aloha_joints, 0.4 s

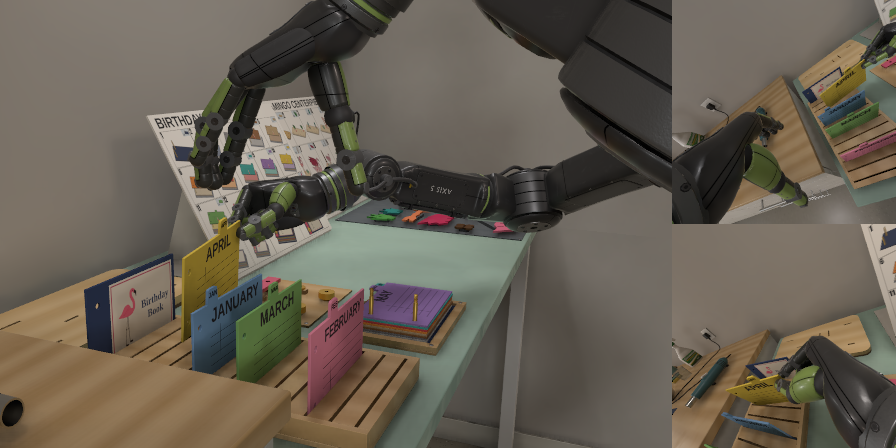R joints 55 34 -54 91 -122 29 -100, 620 -24 120, 14 93 -35, 99 -15 0, 0, tips 15 40 124, 17 52 126, 7 43 65, -10 41 58, -21 40 53. L joints 113 60 -83 116 82 -88 56, 457 240 240, 0 0 -100, -100 0 0, 96, tips 15 12 123, 21 -106 124, 4 -106 125, -13 -107 122, -28 -104 102. Torso joints 333. Base. Camera 261 763 331, 27 -93 -23, -96 -29 2
[1.976, 1.053, -1.450, 2.032, 1.426, -1.544, 0.974, 1.00, 0.015, 0.012, 0.123, 0.021, -0.106, 0.124, 0.004, -0.106, 0.125, -0.013, -0.107, 0.122, -0.028, -0.104, 0.102, 0.955, 0.592, -0.938, 1.585, -2.122, 0.513, -1.746, 0.00, 0.015, 0.040, 0.124, 0.017, 0.052, 0.126, 0.007, 0.043, 0.065, -0.010, 0.041, 0.058, -0.021, 0.040, 0.053, 0.333, 0.000, 0.000, 0.000]

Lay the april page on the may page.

[1.976, 1.052, -1.450, 2.030, 1.426, -1.545, 0.973, 1.00, 0.015, 0.012, 0.123, 0.021, -0.106, 0.124, 0.004, -0.106, 0.125, -0.013, -0.107, 0.122, -0.028, -0.104, 0.102, 0.984, 0.856, -0.890, 1.630, -1.653, 0.545, -2.048, 0.00, 0.018, 0.064, 0.112, 0.021, 0.026, 0.113, 0.007, 0.044, 0.063, -0.010, 0.042, 0.056, -0.021, 0.041, 0.052, 0.333, 0.000, 0.000, 0.000]
